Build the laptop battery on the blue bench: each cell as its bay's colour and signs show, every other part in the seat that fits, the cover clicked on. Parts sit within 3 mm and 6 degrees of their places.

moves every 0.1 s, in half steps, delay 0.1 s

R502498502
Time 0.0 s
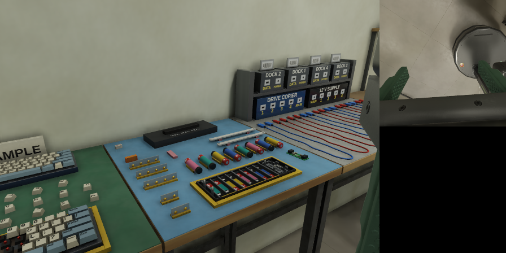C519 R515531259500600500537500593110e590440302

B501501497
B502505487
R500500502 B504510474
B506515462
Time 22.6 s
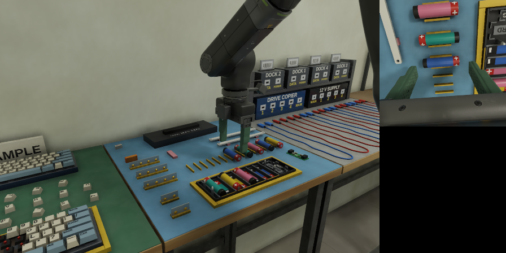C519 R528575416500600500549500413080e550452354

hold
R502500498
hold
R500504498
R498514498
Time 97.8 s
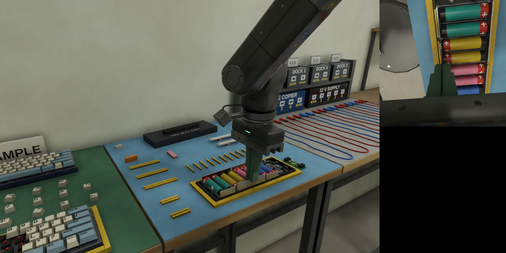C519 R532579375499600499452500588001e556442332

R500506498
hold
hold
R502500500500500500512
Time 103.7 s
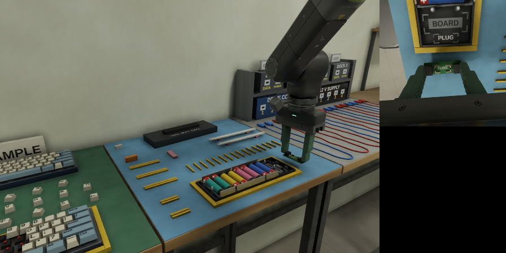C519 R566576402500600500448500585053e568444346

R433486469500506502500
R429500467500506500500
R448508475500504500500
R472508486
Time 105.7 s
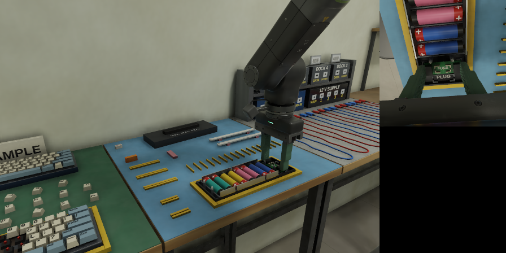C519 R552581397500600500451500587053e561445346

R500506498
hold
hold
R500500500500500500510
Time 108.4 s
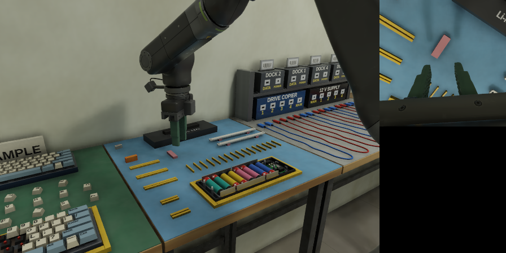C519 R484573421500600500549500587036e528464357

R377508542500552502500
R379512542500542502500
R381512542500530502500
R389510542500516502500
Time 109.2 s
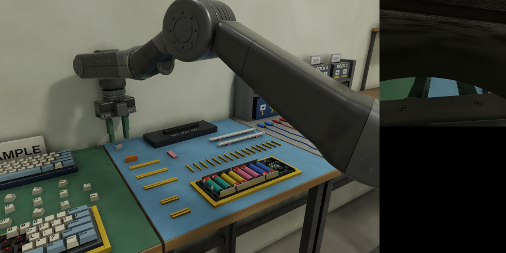C519 R442577436500600500576500565036e503500368

hold
hold
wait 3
R504498500
R506498500
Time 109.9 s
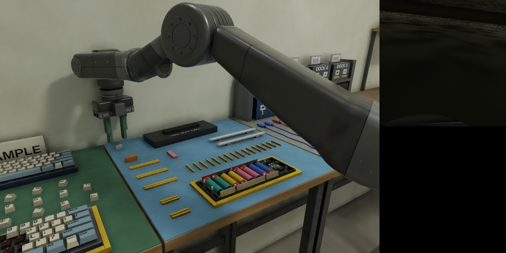C519 R441577436500600500576500565036e503501368

hold
hold
hold
R500504498
R500510496500498500500
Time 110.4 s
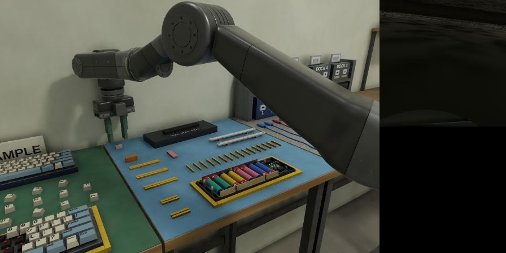C519 R441577436500600500576500565036e503501368

R502516496
R504516498
R502512500
R502508500
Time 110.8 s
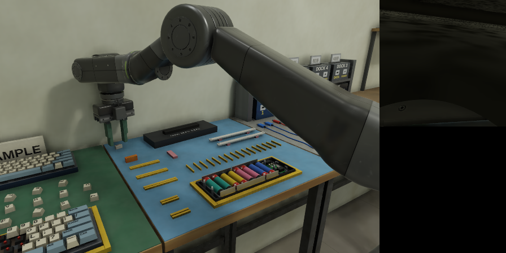C519 R441581436500600500575500566036e502502369

R502504500
R504502498500500500479
hold
hold
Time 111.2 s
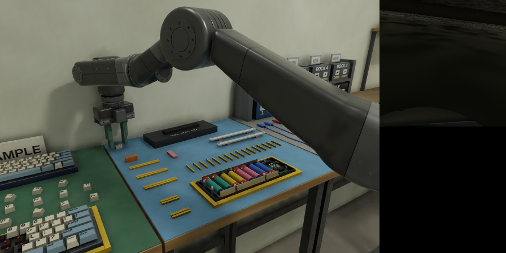C519 R441582436500600500575500566036e502502369

R502496500
hold
hold
R502496500
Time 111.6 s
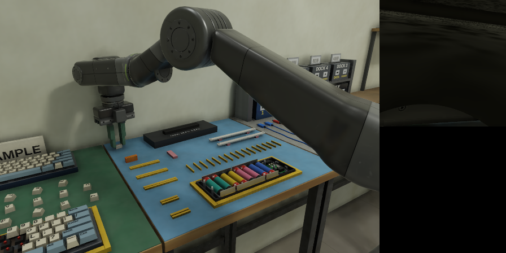C519 R441582436500600500575500566021e502502369

R504480498
R510464496500502500500
R532456489500512500500
R560462481500522500500
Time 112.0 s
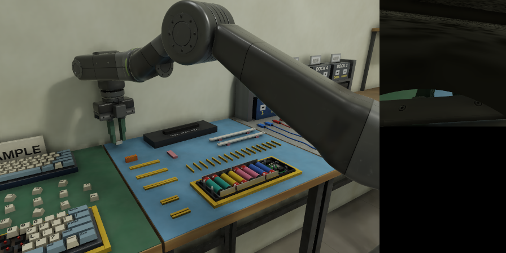C519 R444577435500600500578500563021e505497368

R589474468500536500500
R609488460498552500500
R619496458498562500500
R623498458500568500500
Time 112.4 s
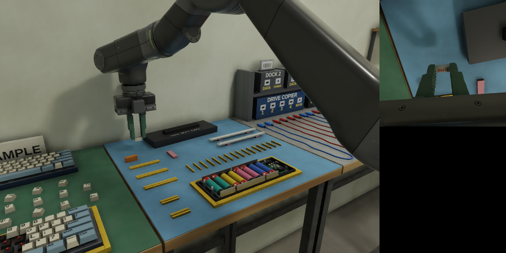C519 R465573427499600500595501532021e518475362

R623500456500570498500
R623498456498570498500
R621498456498570500500
R621498456500572500500
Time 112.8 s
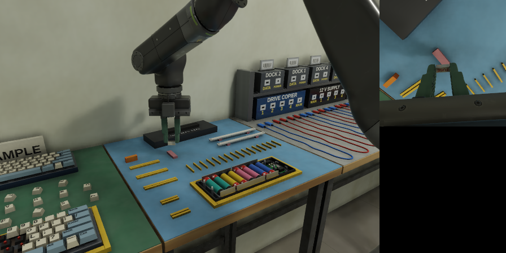C519 R491573418499600500598501480021e533460355

R621500456500572498500
R621500458500570498500
R621500458500568498500
R621502456500564500500
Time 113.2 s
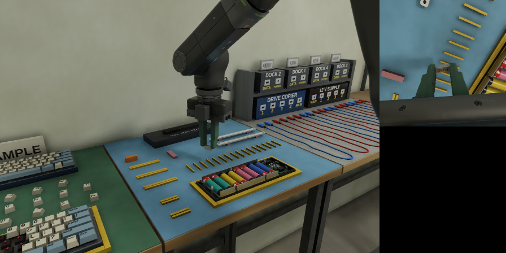C519 R517574409500600500575500433021e547451349

R621504456500554500500
R619504458498542498500
R611502460498526498500
R597502464500512500500
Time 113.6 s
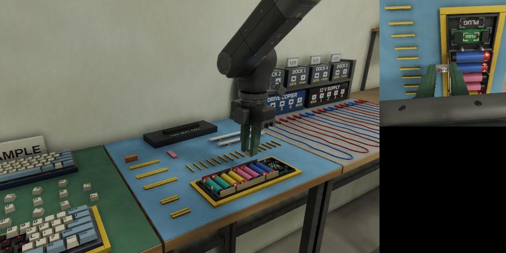C519 R542575400500600500550500413021e559445343

R568500475
R536500487500500498500
R514500496
hold
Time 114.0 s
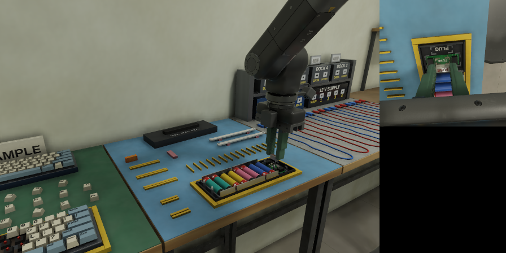C519 R552575396500600500548500412021e564443341

hold
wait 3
R498500498
hold
R498500498
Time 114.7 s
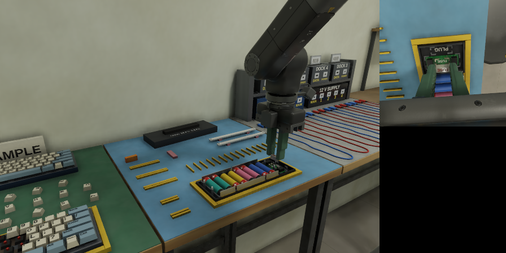C519 R552575396500600500548500412021e564443341

hold
hold
R502506500
R502512502
R502516500
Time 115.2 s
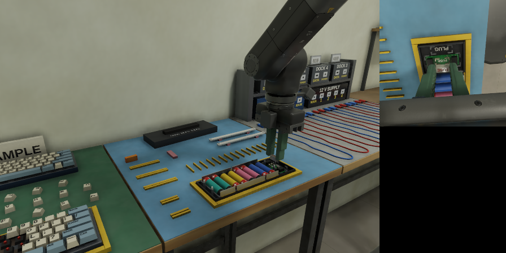C519 R552576396500600500548500412021e563444342

R500516500
R500514498
R500508500
R500506500
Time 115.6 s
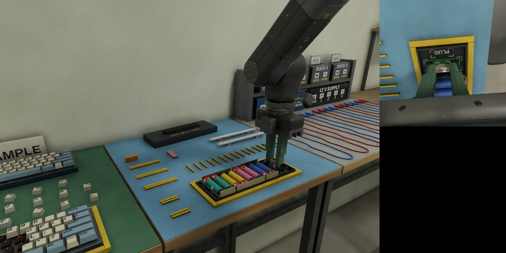C519 R552579397500600500548500412021e562445345

R500506498
hold
R502504498
hold
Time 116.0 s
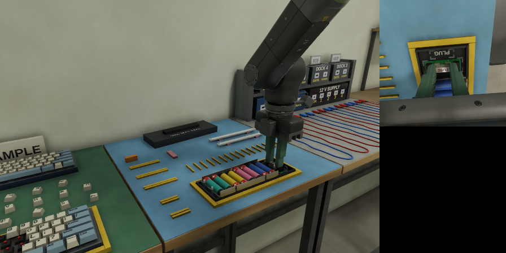C519 R551580397500600500548500412021e561445346

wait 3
R500500500500500500510
R500498500500500500509
hold
hold
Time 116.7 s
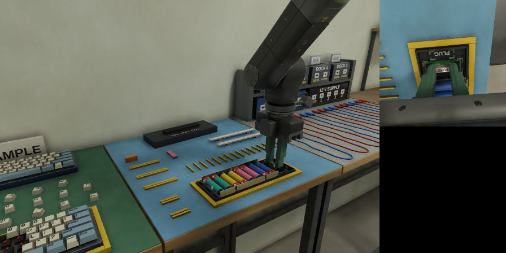C519 R552580397500600500548500412031e561445346

hold
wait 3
R500490498
R500476498
R488470500502496500518
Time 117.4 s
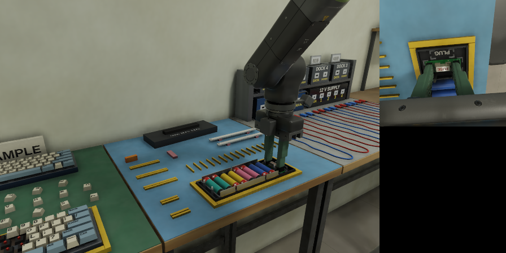C519 R552578397500600500548500412030e562444344

R468476505502488500500
R440486509500472500500
R410494516498456500500
R390498518500442500500
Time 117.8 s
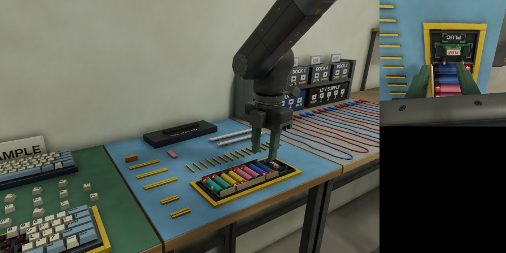C519 R539575399500600500565500424048e558445343

R380500518500432500500
R380500518500426500500
R380500520500426502500
R380500520500426502500
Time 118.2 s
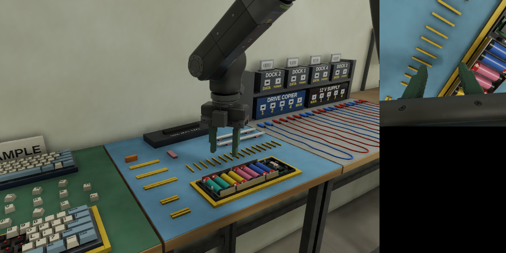C519 R513575403501600500594499467048e545450347

R380498518500426502500
R382500518500426502500
R382500520500428502500
R382502520500434500500
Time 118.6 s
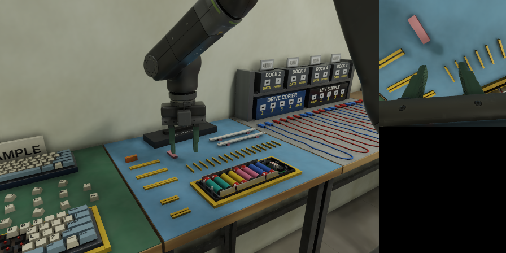C519 R487575408500600500598500521048e531458350

R380504520500444500500
R386504518500458502500
R396502516500476502500
R420500513500490502500
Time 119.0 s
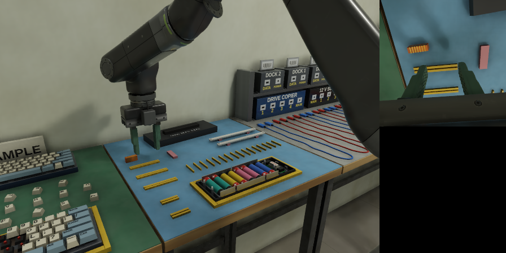C519 R463576412501600500586500551048e517470354

R452500509
R480500504
hold
hold
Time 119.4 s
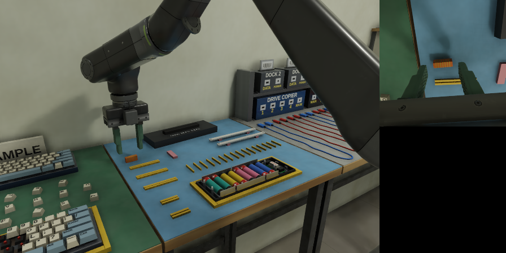C519 R456576413500600500585500552048e513475355

hold
hold
hold
R504496500
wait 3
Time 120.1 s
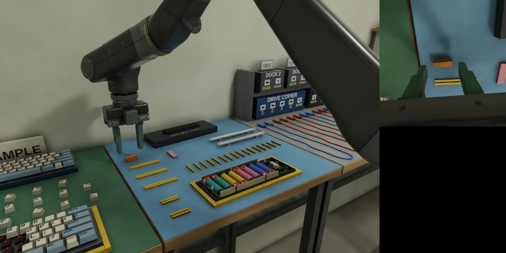C519 R456576413500600500586500552048e514474355

R504506498
R504516498500498500500
R502520498
R502520498
R502514498
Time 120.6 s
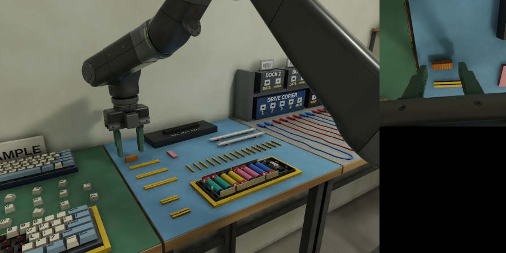C519 R456580413500600500585500552048e512476355

R502510500
R502504500
R502500500502500500479
hold
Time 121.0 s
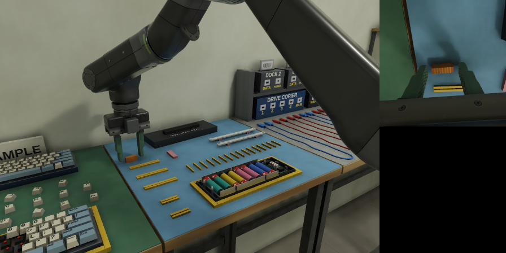C519 R456582413500600500585500552048e512477356

R502498498
hold
hold
hold
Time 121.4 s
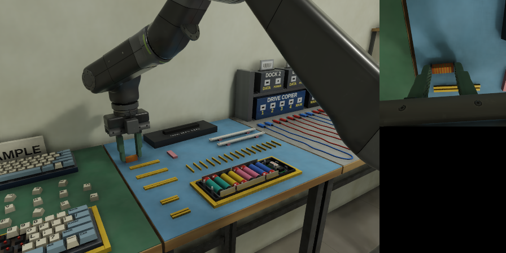C519 R456582413500600500585499553033e512476355

R502496500
R504480500
R510464500500498500500
R534456495500490500500
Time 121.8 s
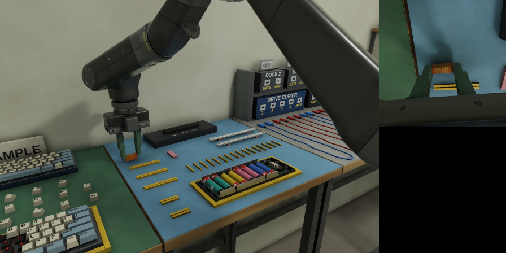C519 R456578413500600501585500553033e513475355

R562462491498480500500
R592474486498464500500
R612490484500448500500
R624498482500438500500
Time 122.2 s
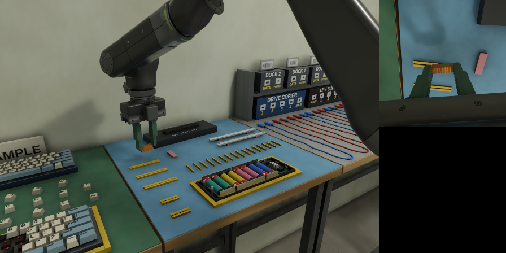C519 R474573411500600500568500573033e525463352

R626498484500434500500
R626498484500430500500
R626500482500428498500
R626500482500430498500
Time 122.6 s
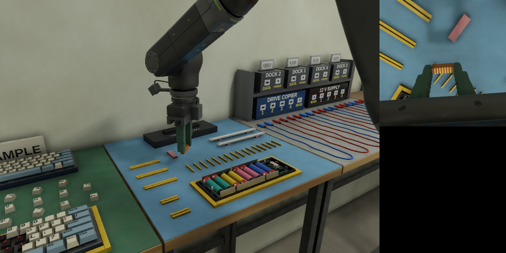C519 R501573407499600500524500597033e539453349

R624500482500430498500
R624500482500430500500
R624502484500434500500
R626506484502444498500
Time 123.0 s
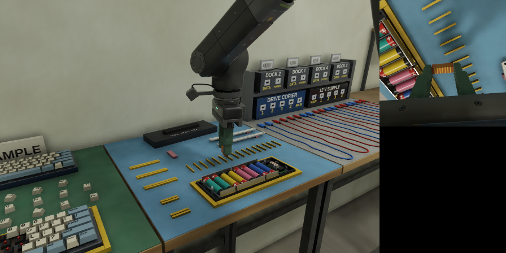C519 R527574403499600500474500597033e553447346

R624508482502454498500
R616508482500470498500
R602506484500486500500
R568504491
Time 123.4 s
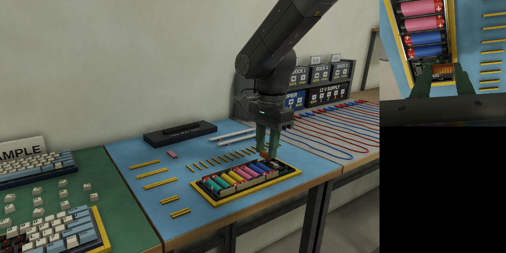C519 R552576400499600500452499588033e563444344

R536502495500498498500
R514500498
hold
hold
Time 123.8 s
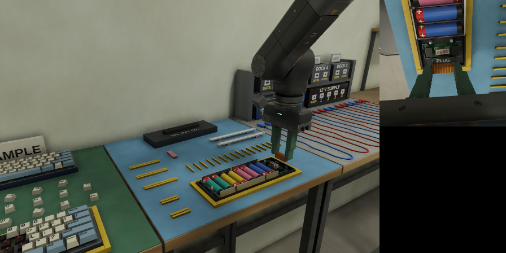C519 R557576399500600500451500587033e565444343

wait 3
R498500498
R496502498
R498500500
hold
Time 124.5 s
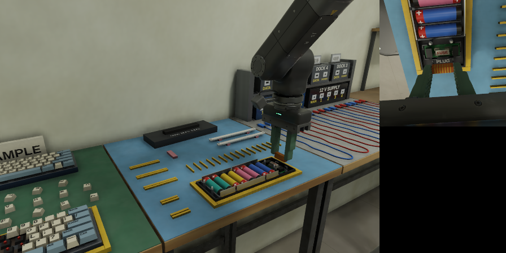C519 R556576399500600500451500587033e565444344

hold
R502506498
R502512498
R500516498
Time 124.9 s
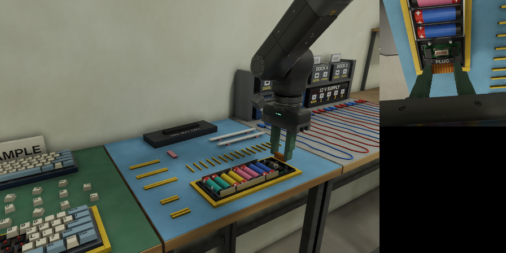C519 R557577399500600500451500587033e564444345

R500516498
R500512500
R500508500
R500506500
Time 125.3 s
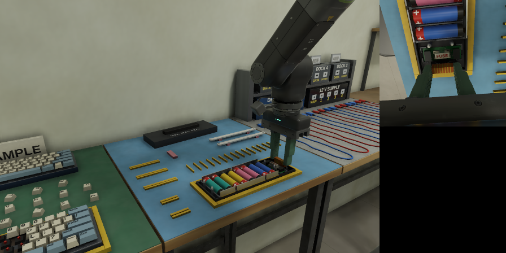C519 R556580399500600500451500587033e563445347

R502504498
R502504498
hold
R500502500
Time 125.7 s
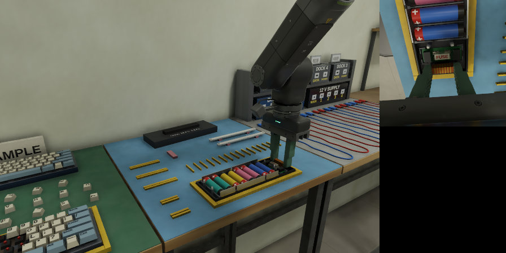C519 R557581399500600500451500587033e563446348

hold
hold
R500500498
hold
hold
hold
R500500500500500500510
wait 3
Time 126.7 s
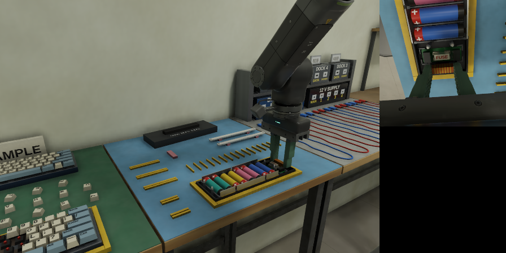C519 R557581399500600500451500587043e563446348

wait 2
R500492498
R500478498
R500468504500500500483
R500470520
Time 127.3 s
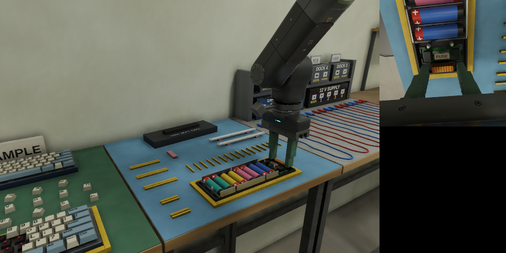C519 R556578399500600500451500587043e564444345

R497478542
R495490574
R494498598
R492500610
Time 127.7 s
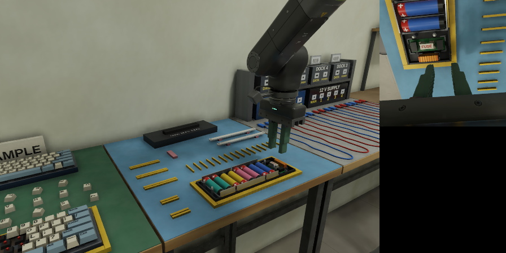C519 R556575411500600500451500587026e563448353

R492500612
R492502612
R492504608
R492506600
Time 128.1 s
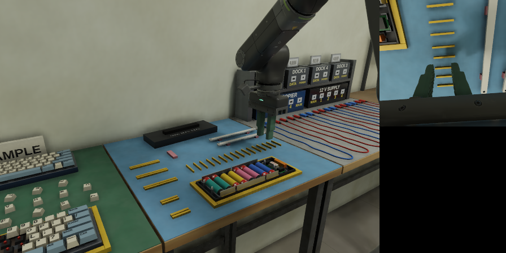C519 R554575436500600499451501587026e561457368

R495508582
R497506552
R498502524
R498498506
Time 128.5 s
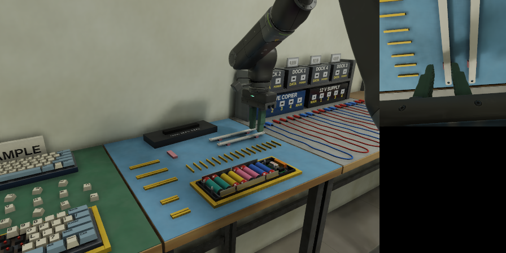C519 R553577451500600499451501587026e560464377

R500498500
hold
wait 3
R500498496
hold
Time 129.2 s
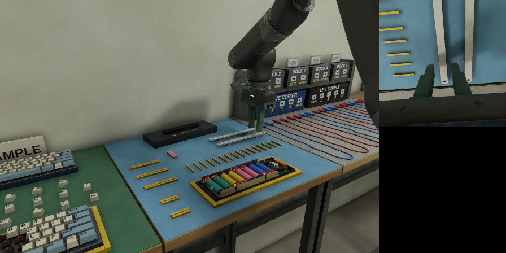C519 R553577452500600500451500587026e560464377

hold
R496506496
R494514496500502500500
R494520496
